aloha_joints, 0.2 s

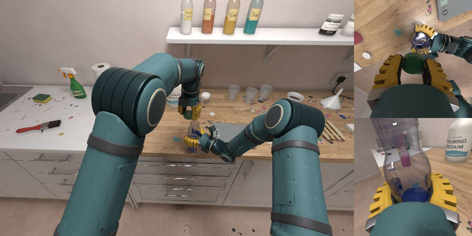R joints 4 58 -7 104 112 67 8, 627 -41 998, 55 83 -7, 83 -55 0, 51. L joints -38 51 -25 71 0 69 166, 614 -28 1145, 0 0 -100, -56 -83 0, 41. Torso joints 179. Camera 94 3 1583, 74 3 -67, 4 -100 0
[-0.666, 0.885, -0.436, 1.231, 0.003, 1.205, 2.903, 0.47, 0.077, 1.013, -0.117, 1.823, 1.947, 1.176, 0.142, 0.59, 0.179]

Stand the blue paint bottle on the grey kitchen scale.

[-0.686, 0.917, -0.428, 1.203, 0.012, 1.211, 2.924, 0.36, 0.077, 1.013, -0.117, 1.823, 1.947, 1.176, 0.142, 0.47, 0.179]
